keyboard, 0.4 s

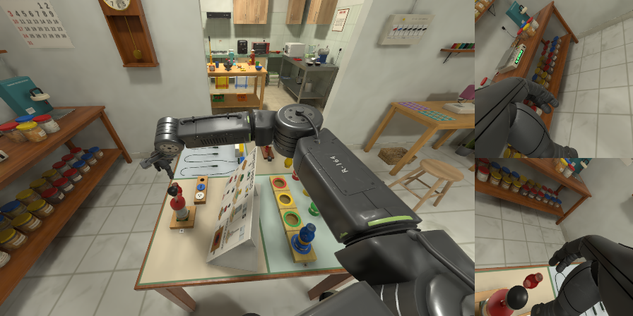R -243 384 381, 1 100 -1, -77 1 64, 52, tips 12 7 105, 20 72 105, 5 71 105, -9 34 55, -18 32 50. L -558 370 41, 0 100 0, 70 0 -71, 56, tips 13 -5 105, 20 -73 105, 5 -74 105, -8 -34 55, -18 -33 50. Base. Camera 687, 0 65 76, 100 0 0

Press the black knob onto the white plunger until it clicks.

esc
